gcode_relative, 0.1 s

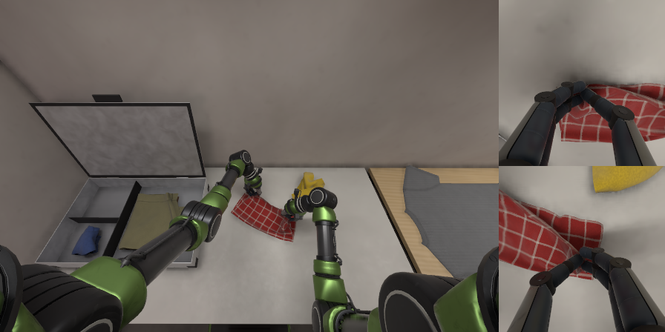R 451 -186 84, 11 0 -99, -8 -100 -1, 0, tips 0 -7 146, 12 5 147, -12 5 147. L 598 -17 38, 1 0 -100, -57 -82 0, 0, tips 0 7 146, 12 -3 147, -12 -4 147. Base. Head 0 52. Camera 110 -1 894, 61 0 -79, 0 -100 0

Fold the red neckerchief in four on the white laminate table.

T1 G91 G1 X-1.9 Y-0.4 Z1.2 A0.0 B0.1 C-1.0 S0.4
T2 G91 G1 X-5.4 Y3.2 Z6.3 A0.0 B-0.6 C1.6 S0.0
